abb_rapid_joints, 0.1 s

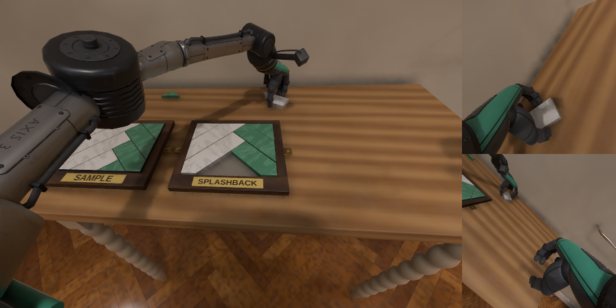R joints 88 83 -49 111 93 -79 9, 499 -335 175, 0 0 -100, 94 35 0, 32, tips 15 24 124, 24 70 126, 6 71 126, -10 40 66, -22 39 60. L joints 109 14 -108 47 95 -46 16, 751 71 16, 1 1 -100, -94 33 -1, 56, tips 15 -12 125, 23 -82 125, 6 -82 125, -10 -40 66, -22 -39 60. Torso joints 172. Base. Head 17 34. Camera 178 26 355, 65 24 -72, 29 -96 -6
T_ROB_R: MoveAbsJ [88.2,82.5,-49.2,111.1,92.7,-78.6,8.7], vmax, fine, tool0;
T_ROB_R: g_MoveTo 31.6;
T_ROB_R: Set_thumb [14.7,23.6,124.4];
T_ROB_R: Set_index [23.6,69.9,125.8];
T_ROB_R: Set_middle [6.2,70.5,125.7];
T_ROB_R: Set_ring [-10.0,40.5,66.2];
T_ROB_R: Set_little [-21.6,38.8,60.1];
T_ROB_L: MoveAbsJ [108.9,13.8,-107.7,47.0,95.4,-46.2,16.2], vmax, fine, tool0;
T_ROB_L: g_MoveTo 55.6;
T_ROB_L: Set_thumb [15.0,-11.7,124.6];
T_ROB_L: Set_index [23.3,-82.3,125.3];
T_ROB_L: Set_middle [6.4,-82.2,125.2];
T_ROB_L: Set_ring [-10.0,-40.4,65.9];
T_ROB_L: Set_little [-21.7,-39.4,59.6];
Set_torso [172.1];
Set_base [0.0,0.0,0.0];
Set_head [17.1,34.5];

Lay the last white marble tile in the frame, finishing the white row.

T_ROB_R: g_MoveTo 31.9;
T_ROB_R: Set_thumb [14.6,23.3,124.4];
T_ROB_R: Set_index [23.5,70.2,126.0];
T_ROB_R: Set_middle [6.1,70.6,125.7];
T_ROB_R: Set_ring [-10.0,40.5,66.3];
T_ROB_R: Set_little [-21.4,38.8,60.2];
T_ROB_L: g_MoveTo 34.7;
T_ROB_L: Set_thumb [15.0,-23.7,124.5];
T_ROB_L: Set_index [23.3,-70.3,125.3];
T_ROB_L: Set_middle [6.4,-70.2,125.2];
T_ROB_L: Set_ring [-10.6,-40.4,65.9];
T_ROB_L: Set_little [-21.5,-39.4,59.8];
Set_base [0.1,-0.2,0.0];
